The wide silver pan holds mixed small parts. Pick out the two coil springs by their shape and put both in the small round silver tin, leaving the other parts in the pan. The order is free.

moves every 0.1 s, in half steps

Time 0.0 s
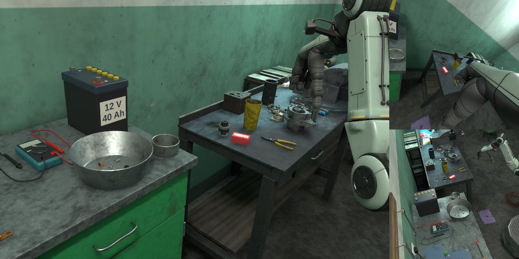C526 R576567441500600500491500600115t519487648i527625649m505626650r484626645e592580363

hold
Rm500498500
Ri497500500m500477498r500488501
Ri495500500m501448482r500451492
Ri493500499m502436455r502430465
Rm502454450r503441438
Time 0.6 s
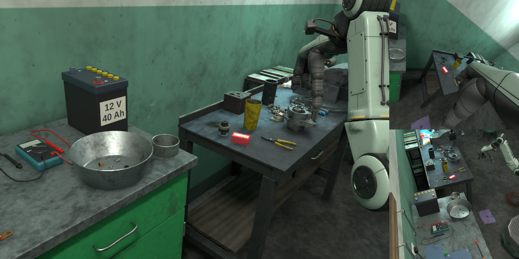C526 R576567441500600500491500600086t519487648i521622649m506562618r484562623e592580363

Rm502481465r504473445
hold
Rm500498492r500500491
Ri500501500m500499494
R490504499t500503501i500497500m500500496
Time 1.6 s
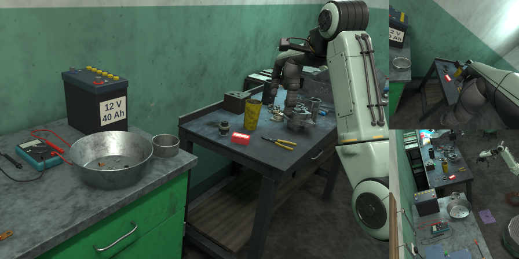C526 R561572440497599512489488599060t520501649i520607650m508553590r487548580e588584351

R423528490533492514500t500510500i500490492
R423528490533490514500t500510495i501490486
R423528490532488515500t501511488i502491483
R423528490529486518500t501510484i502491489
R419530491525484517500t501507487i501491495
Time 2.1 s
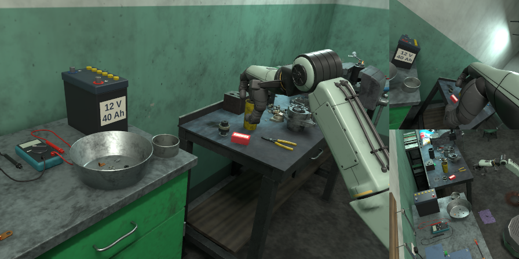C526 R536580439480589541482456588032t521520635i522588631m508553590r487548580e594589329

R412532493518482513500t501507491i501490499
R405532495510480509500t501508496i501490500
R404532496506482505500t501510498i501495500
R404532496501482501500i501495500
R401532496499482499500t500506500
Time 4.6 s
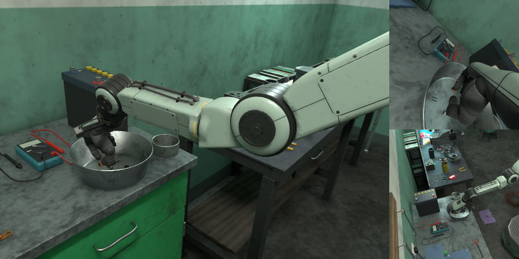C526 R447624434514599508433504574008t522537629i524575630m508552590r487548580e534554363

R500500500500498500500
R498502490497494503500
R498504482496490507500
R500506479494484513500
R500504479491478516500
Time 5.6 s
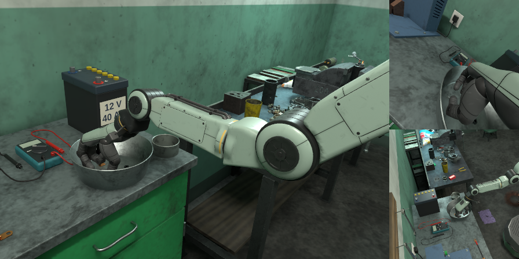C526 R445627425492600497414495550008t522537629i524575630m508552590r487548580e546564362

R500530497
R500526500
R501518499499500501500
R501510499
hold
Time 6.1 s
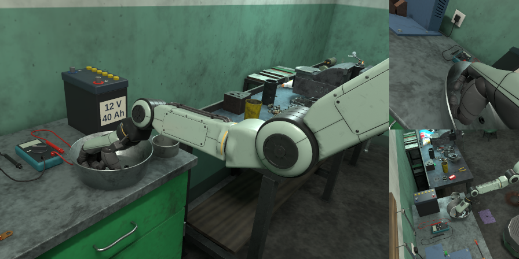C526 R445633424489599494413493548008t522537628i524575630m508552590r487548580e546564364

hold
Rt500501500i500499500
R500502500t500504500i500495500
hold
Ri501495500
Rt500502501i501495500
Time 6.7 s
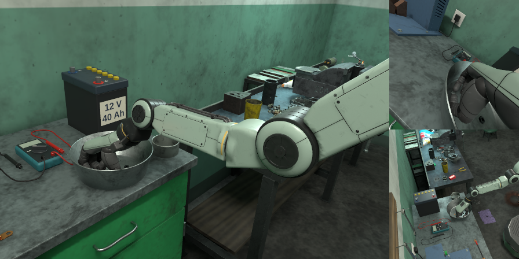C526 R445633424489599494413493548001t522541628i524570630m508552590r487548580e546564363

Ri501495500
Rt500503500i500495500
Rt500504500i500495500
Rt500500499i500499499
Rt500502499i500498498m500500498r500500498
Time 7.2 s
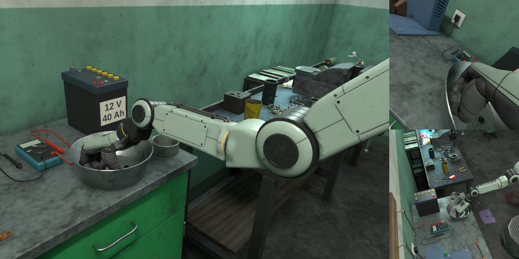C526 R445633424489599494413493548000t522542629i525566631m508552590r487548580e546564363

Ri501498498m500499496r500500496
Rt501504499i501496499
Rm500500496r500500496
Rm500500497
Ri500497498m500500497r500501497
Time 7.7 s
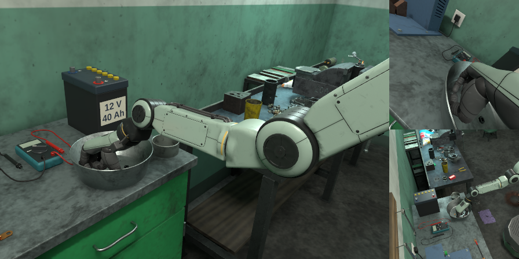C526 R445633424489599494413493548000t522543628i525565631m508552584r487548574e546564363

R500500500m500501497
R500486500501500501500
R501466501503500503500
R504448501509502508500t500504498i501496498m500500499r500501499
R507436504516504515500
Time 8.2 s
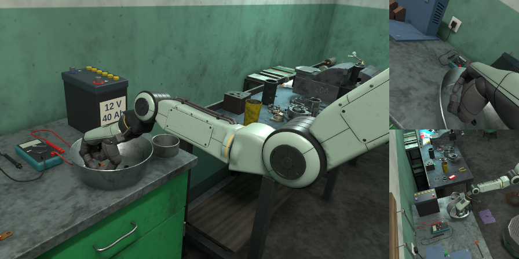C526 R445624425484599500414486549000t523543628i525566631m508553581r487550572e549567361

R513436506519506520500t500506498i501494498m500500497r500501497
R519438515522506523500
R527446527525508523500i501494497m500501497r500501497
R533454535525510523500
R539468543525510523500
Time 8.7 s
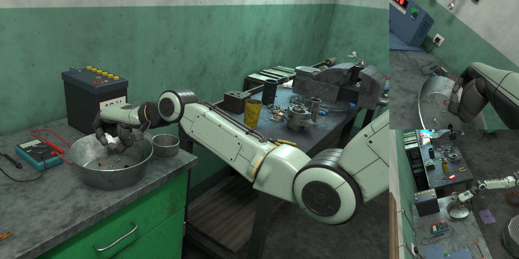C526 R452609432465591523424458549000t522543629i525565631m508554577r487551568e561577353

R545480552525510523500
R553490564522510517500
R557500574518512513500
R558506579510512507500t501506497i501494496m500500499r499501499
R555506577501512499500
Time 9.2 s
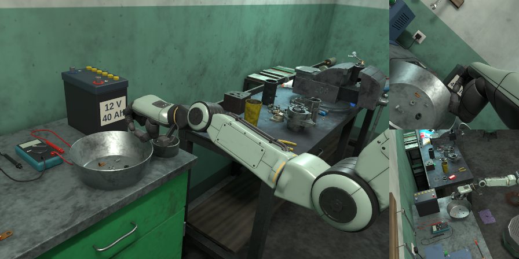C526 R466607452458581541435442548000t522543629i525565631m508554577r486552568e570580352

R549502571491510489500
R544506564481510483500
R540506563476508479500
R538510562473506479500
R535516556476504481500
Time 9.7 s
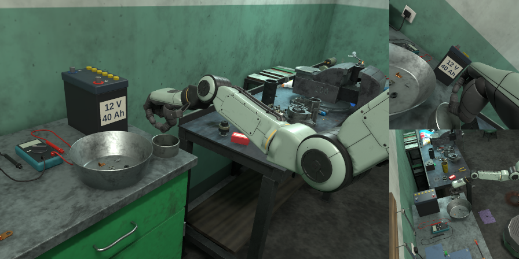C526 R478610468473592527431462561000t522543629i525565631m508554576r486552567e566572367

R529522545481502485500
R518526527487502491500
R511526512
R503516503500500497500
R500504500
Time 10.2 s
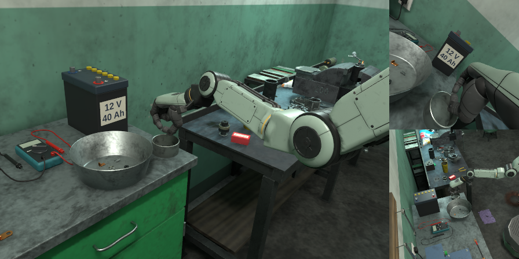C526 R483616475481597518429474565000t522543629i525565631m508554576r486552567e564566375

R500498500500500500500
hold
R500502500
R503516500
R504530498500502500500
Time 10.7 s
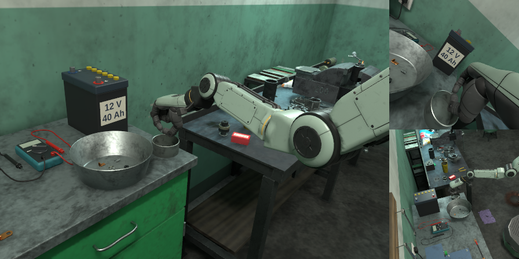C526 R483619475481597518429474566000t522543629i525565631m508554576r486552567e564566375

R504534498
R503528500t501504498i501495497
R501518501t500501499i500498499
R500508500t500499500i500501500
hold
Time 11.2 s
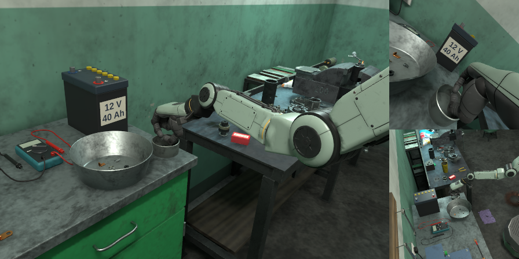C526 R484624475481597518430474566000t522543629i525566631m508554576r486552567e564566376

Rt500499500i500502500
Rt500498500i500503500m500500501r500499501
Rt500496500i499507500m500499506r500498505
Rt500497500i499505499m500498509r501497508
Rt500499500m500498509r501497508
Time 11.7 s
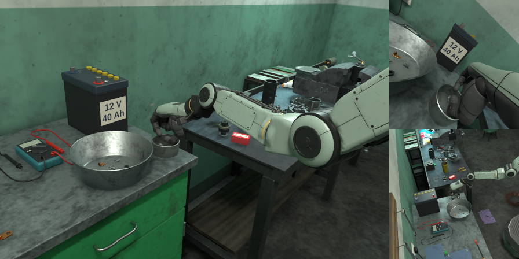C526 R484624475481597518430474566004t522539629i524572631m508552582r486550572e564566375

R499490499503500503500t500501500m500500507r500499506
R500474497507498504500m500500503r500500504
R498464493513498506500t500497500i499504500m500501502
R494458489522496512500m500501502
R488460481528492514500r500500501
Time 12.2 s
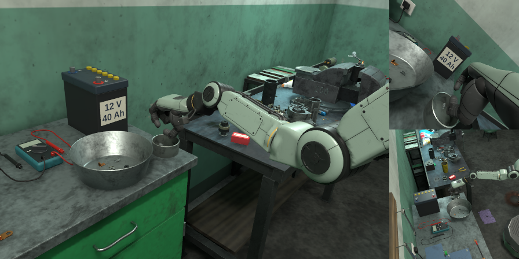C526 R482615473474592530430461560008t522537629i523576630m508553589r487549579e567571370

R482466475530490514500i500501500
R475474472529488513500
R469478469525484512500
R457482461519480506500
R445484453513476498500
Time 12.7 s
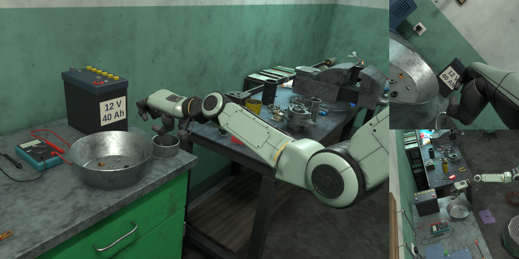C526 R472608464461580545427443538009t522537629i524576630m508553590r487549580e570576362

R440488451502476489500
R441494452496478480500
R446502459493480475500
R452512464490482472500
R457522470491484471500
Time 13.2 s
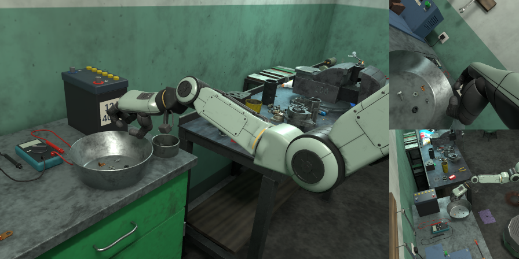C526 R457609452472590534410463523009t522537629i524576630m508553590r487549580e561571365

R465536473493486469500
R472544480493488472500
R481548488495492476500
R490544493496494483500
R497536497498498490500
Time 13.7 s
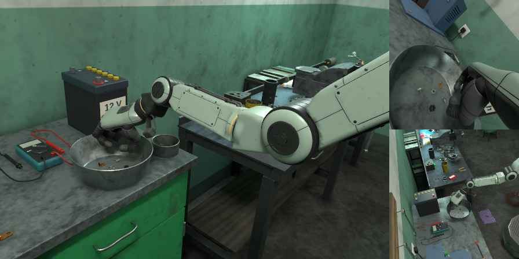C526 R452621448489595528403484517009t522537629i524576630m508553590r487549580e550562370

R499522499
hold
R500500500
hold
hold
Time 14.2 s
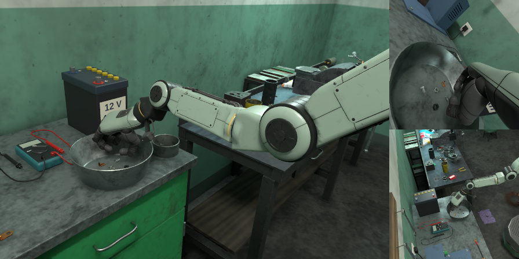C526 R452624448491596528403485517009t522537629i524576630m508553590r487549580e549561371

R500506503501496499500
R500518508503494500500
R501528511503494500500
R500534508503494500500
R502530504
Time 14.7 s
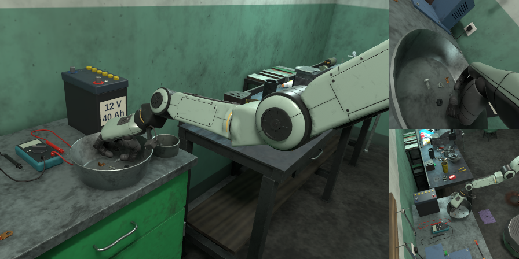C526 R452631450490595529402486512009t522537629i524576630m508553590r487549580e547558374

R501520501
R500512500
Rt500499500
hold
R500506500t501499501
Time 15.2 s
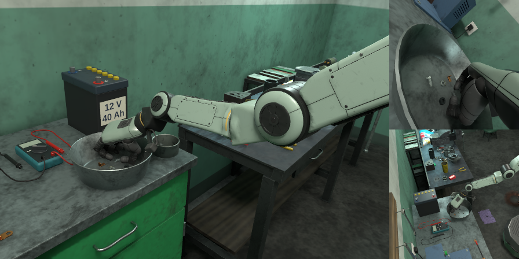C526 R452632450490595530402486512009t522537627i524576630m508553590r487549580e546556375

Rt500503501i500496500
Rt501504501i501495500
Ri501495500
Rt501502501i501495500
Ri500495500
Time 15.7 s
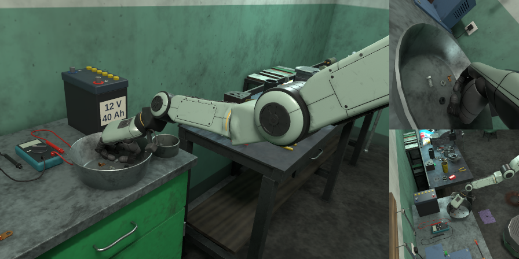C526 R452632450490595530402486512001t522541628i525570631m508553590r487549580e546556375

Rt500501501i500495500
Rt500502501i500495500
Rt501503501i501495500
Rt501499500i500499499
Rt501502499i500498498m500500498r500500499
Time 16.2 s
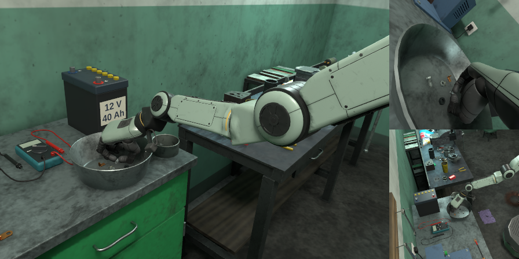C526 R452632450490595530402486512000t522542628i525566631m508553590r487549580e546556375

R501506499m500499496r500500496
Rt501503499i501496498
Rt501504499m500500496r500500496
Rm500500496r500500497
Rt502505499i501495498m500500496r500500497
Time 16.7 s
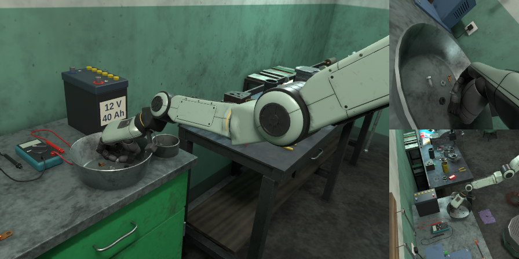C526 R452632450490595530402486512000t522542628i525566630m508552583r487549574e546556375

Rt502506498i501494497m500500496r500501497
hold
R501494499m500500496r500501497
R501480499500500503500
R501460501502502510500t501505498i501495498m500501497r500501497
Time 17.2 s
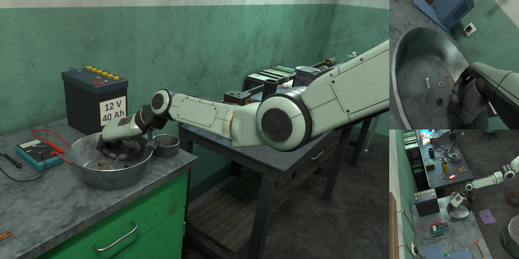C526 R452629450488595530402484512000t523542629i525565630m508553578r486550570e547558374

R507446501502506518500i500496498m500501498
R513440504503510527500m500501498r500501498
R517442508504512531500i501495497
R522448512504514531500t500506497r500501499
R526454519503518532500t500507497i501494497
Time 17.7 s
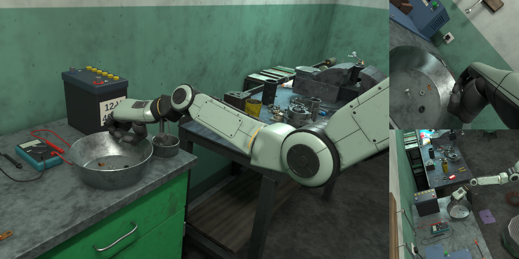C526 R456613452468588536412459521000t522542629i525565631m508554576r486552567e558570366

R535462527503520530500
R546470533503520527500
R557480541502524521500
R562494548498526514500
R556502545489526503500
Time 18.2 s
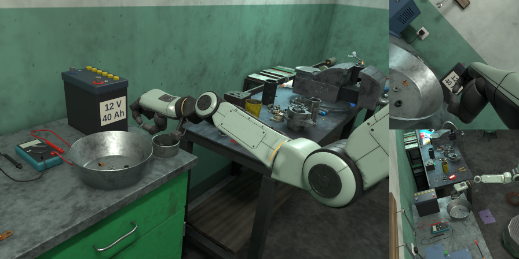C526 R470607463460581543428443540000t522542629i525565631m508554575r486552567e568576361

R544506540481522494500
R537508536475518488500
R534510534471514484500
R533514532471512484500
R531520531472508483500
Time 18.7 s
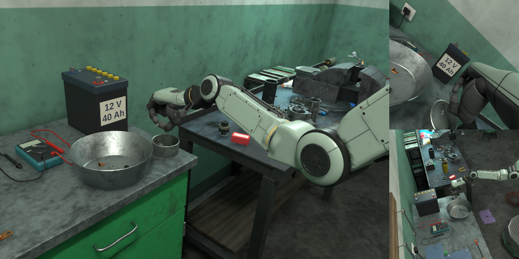C526 R481611472476593526430465562000t522542629i525565631m508554575r486552567e567571369

R522526523477504487500
R512526514487504494500
R504520504496502496500t501506497i501495498
Ri501496498
R500500500t501504498i501497499m500500501r500499501
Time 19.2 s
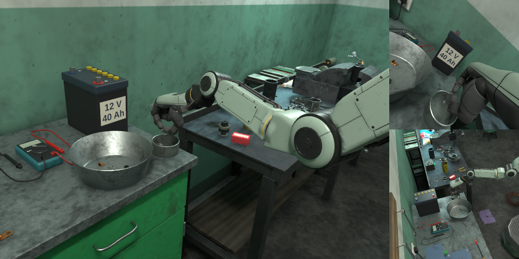C526 R484616475481597518429474566000t522543629i525565631m508554575r486552567e565567375

Rm500500503r500499503
Ri500497499m500499504r500499503
R500510500r500499503
R500526500
R500532500
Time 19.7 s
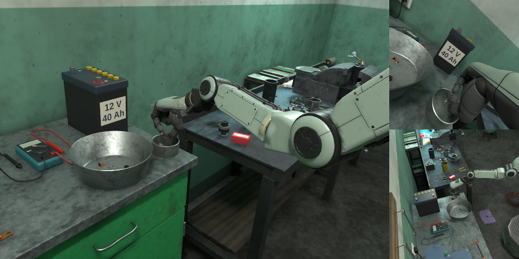C526 R484620475481597518429474566000t522543629i525565632m508553579r487550571e564567375

R500530500t500503498m500500501
R501522499t500501499i500499499
R501510499t500499500i500501500m500500499
R500504500m500500499
Rt500499500i500501500
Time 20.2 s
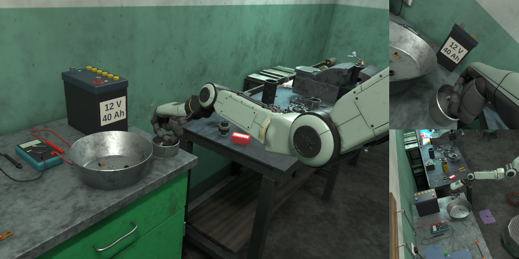C526 R484624475481597518429474566000t522542628i525566632m508553579r487550571e564566376

Rt500496500i499506499m500499503r500499503
Rt500496500i499507499m500500507r500499506
Rt500497500m500500507r500499506
Rt500500501i500502500m499501506r500499505
R501490499t500502501
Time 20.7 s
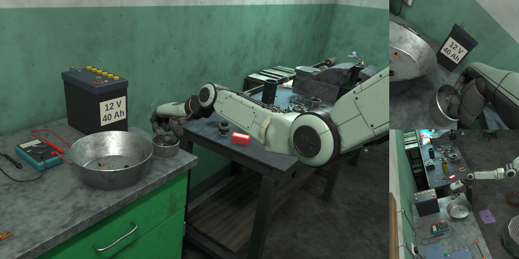C526 R484624475481597518429474566005t522539628i524573631m508552587r487549578e564566376

R500474500m500500503
R501452499501500501500t500498500i500502500r500500501
R503432497504500504500m500500501
R509424490510502507500t500497500i499503500
R516426479516502509500t500495500i499505500
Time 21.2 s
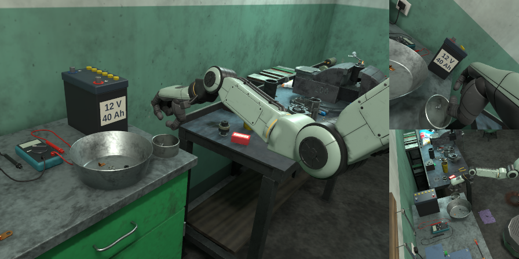C526 R485607473478594524431467565008t522537629i524576631m508552589r487548580e567570372

R520428469520500510500t500492501i499508499
R528432460523500513500t500490501i499510499
R535436453525500514500t500489501i499511500
R536444452522500512500t498489505i498510506
R532452456516502509500t496489511i497510512
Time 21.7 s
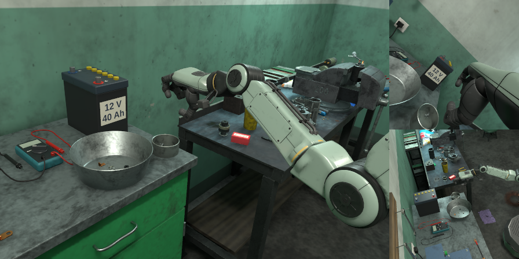C526 R493589462467584543436447556032t521522633i521592634m508552589r487548580e577581356

R523464469509500505500t497489515i497510516
R515476481503500503500t499490513i499509513
R507490493t503490507i501505506
R501498499t502493503i500506502
Ri500505501
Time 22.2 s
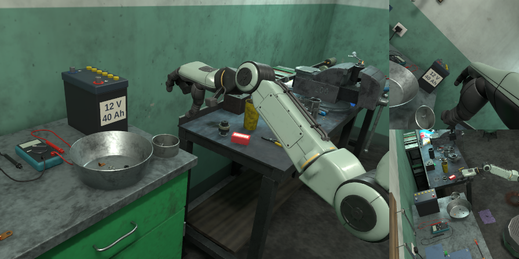C526 R496584459466582546438444555052t521507648i520604649m508552589r487548580e580583350

Rt500498500
Rt499499500i500501500
Rt499499500
hold
hold
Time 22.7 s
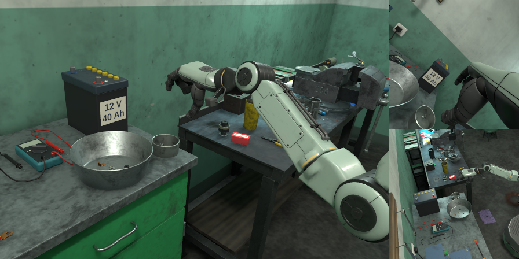C526 R496584459466582546438444555056t520505649i519607650m508552589r487548580e580583351

hold
hold
hold
hold
hold
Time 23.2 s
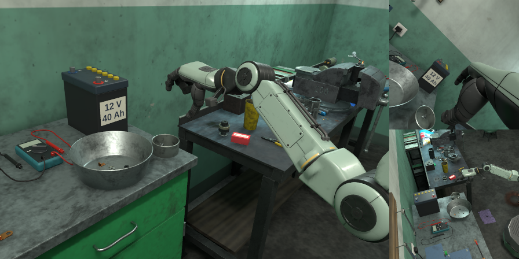C526 R496584459466582546438444555056t519504649i519608650m508552589r487548580e580583351

done
